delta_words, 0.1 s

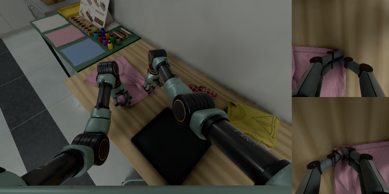R 28 639 508, -10 99 -2, -82 -9 -56, 0, tips 0 -7 142, 12 8 145, -12 8 145. L -114 638 407, 19 97 -13, -79 8 -61, 0, tips 0 5 142, 12 -4 144, -12 -6 144. Base. Head 0 54. Camera 1457, 0 81 58, 100 0 0

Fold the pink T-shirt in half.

R right 1 up 2 tipnear 1 cw 1 tipleft 1t500519490i500483492m500483492 L up 3 near 1 tipaway 1 ccw 1 tipright 3t500482489i500514493m500516492 B500500500 E500500
